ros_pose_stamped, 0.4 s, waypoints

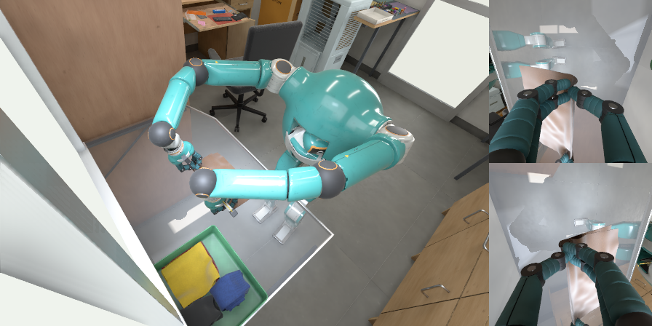R 517 -227 866, -39 3 -92, -92 7 40, 0, tips 0 -4 144, 12 -3 144, -12 5 147. L 530 -23 867, -39 2 -92, 92 -8 -39, 0, tips 0 5 142, 12 -8 145, -12 -7 145. Base. Camera 814 227 1574, -50 -38 -78, -71 69 12
right_pose: {position: {x: 0.5167, y: -0.2266, z: 0.8660}, orientation: {x: 0.666, y: -0.718, z: -0.147, w: 0.138}}
right_gripper: {position: 0.0000}
right_thumb: {thumb_x: 0.0000, thumb_y: -0.0041, thumb_z: 0.1444}
right_index: {index_x: 0.0115, index_y: -0.0031, index_z: 0.1439}
right_middle: {middle_x: -0.0115, middle_y: 0.0050, middle_z: 0.1470}
left_pose: {position: {x: 0.5303, y: -0.0231, z: 0.8671}, orientation: {x: -0.720, y: -0.665, z: 0.136, w: 0.142}}
left_gripper: {position: 0.0000}
left_thumb: {thumb_x: 0.0000, thumb_y: 0.0048, thumb_z: 0.1417}
left_index: {index_x: 0.0115, index_y: -0.0081, index_z: 0.1450}
left_middle: {middle_x: -0.0115, middle_y: -0.0069, middle_z: 0.1447}
base: {forward: 0.0000, left: 0.0000, turn_left: 0.000}

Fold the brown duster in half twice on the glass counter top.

right_pose: {position: {x: 0.5246, y: -0.2271, z: 0.8638}, orientation: {x: 0.666, y: -0.718, z: -0.145, w: 0.137}}
right_thumb: {thumb_x: 0.0000, thumb_y: 0.0162, thumb_z: 0.1320}
right_index: {index_x: 0.0115, index_y: -0.0143, index_z: 0.1373}
right_middle: {middle_x: -0.0115, middle_y: -0.0146, middle_z: 0.1369}
left_pose: {position: {x: 0.5383, y: -0.0236, z: 0.8641}, orientation: {x: -0.721, y: -0.665, z: 0.134, w: 0.142}}
left_thumb: {thumb_x: 0.0000, thumb_y: -0.0089, thumb_z: 0.1344}
left_index: {index_x: 0.0115, index_y: 0.0068, index_z: 0.1379}
left_middle: {middle_x: -0.0115, middle_y: 0.0061, middle_z: 0.1385}
base: {forward: 0.0000, left: 0.0001, turn_left: 0.000}
